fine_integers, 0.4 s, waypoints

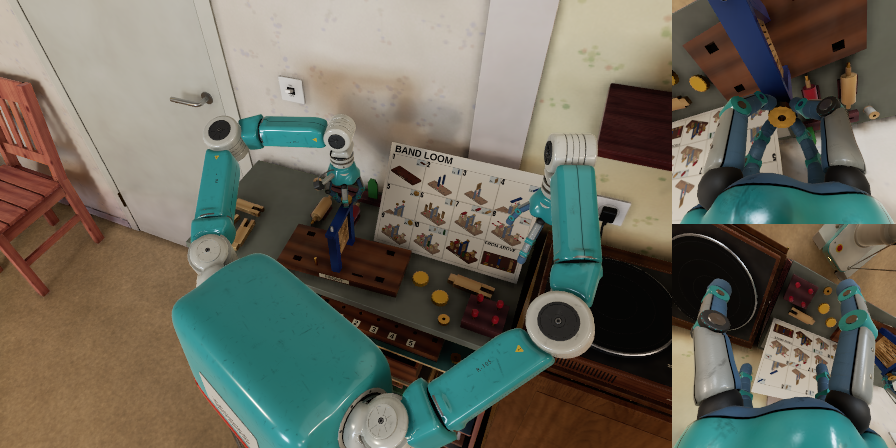R 525 -247 359, 0 0 -100, 1 100 0, 126, tips 0 -73 123, 72 0 123, 0 72 123, -72 0 123. L 451 253 205, 0 -1 -100, -73 68 0, 25, tips 0 18 123, 20 0 123, 0 -21 123, -18 0 123. Base. Camera -191 -486 1125, 44 54 -72, 72 -69 -8
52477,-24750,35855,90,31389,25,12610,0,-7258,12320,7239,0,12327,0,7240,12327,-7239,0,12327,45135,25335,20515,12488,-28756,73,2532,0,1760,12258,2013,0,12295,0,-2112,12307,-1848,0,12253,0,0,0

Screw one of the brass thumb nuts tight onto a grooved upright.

52498,-24778,35898,-6,31423,-4,12610,0,-7253,12323,7235,0,12329,0,7235,12329,-7235,0,12329,45180,25344,20507,14925,-27560,75,3305,0,2198,12284,2470,0,12314,0,-2584,12334,-2310,0,12274,-33,0,0
